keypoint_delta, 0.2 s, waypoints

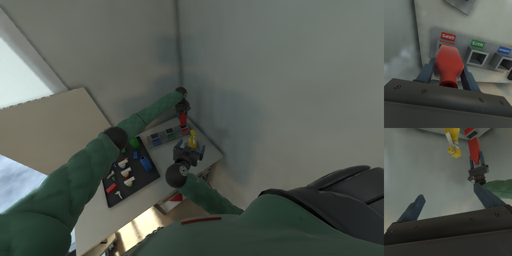R 2 553 369, 28 36 89, -95 0 30, 110. L -76 709 748, 0 100 -1, -90 0 -43, 54. Base. Camera 901, 0 75 66, 100 0 0

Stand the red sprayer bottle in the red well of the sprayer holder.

R500500500 L505522510504500504496500500 B500500500
